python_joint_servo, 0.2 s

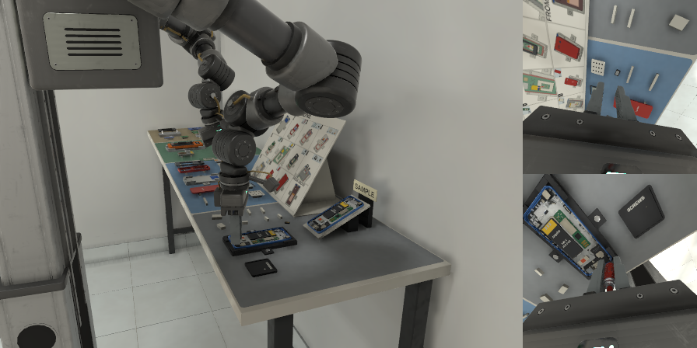R joints 64 -8 -117 100 -72 -30 41, 277 12 41, 0 0 -100, -36 -93 0, 15. L joints 74 58 -121 136 -55 -57 -114, 338 348 133, 35 5 -94, -94 1 -35, 22. Torso joints 936. Base. Camera 106 -773 430, 27 92 -29, 96 -28 0
right.servo_j([1.111, -0.142, -2.046, 1.750, -1.258, -0.522, 0.714])
right.gripper.move(0.015)
left.servo_j([1.298, 1.012, -2.120, 2.380, -0.962, -0.997, -1.988])
left.gripper.move(0.022)
torso.move(0.936)
base.move(0.000, 0.000, 0.000)

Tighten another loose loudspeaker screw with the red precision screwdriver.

right.servo_j([1.100, -0.134, -2.033, 1.744, -1.270, -0.527, 1.270])
right.gripper.move(0.000)
left.servo_j([1.299, 1.011, -2.120, 2.379, -0.964, -0.996, -1.985])
